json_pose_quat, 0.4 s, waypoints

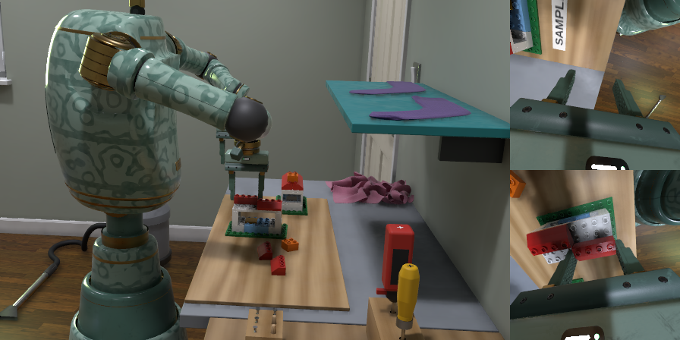R 329 13 102, 0 0 -100, -100 3 0, 63. L 269 286 131, 0 1 -100, -100 2 0, 63. Base. Camera 433 -1426 551, -6 97 -25, 100 6 2
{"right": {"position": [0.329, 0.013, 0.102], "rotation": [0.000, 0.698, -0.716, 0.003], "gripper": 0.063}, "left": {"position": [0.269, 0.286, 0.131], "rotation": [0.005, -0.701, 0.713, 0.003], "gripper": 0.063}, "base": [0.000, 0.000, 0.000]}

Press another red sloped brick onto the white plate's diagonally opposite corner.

{"right": {"position": [0.327, 0.013, 0.095], "gripper": 0.053}, "left": {"position": [0.270, 0.286, 0.131]}}
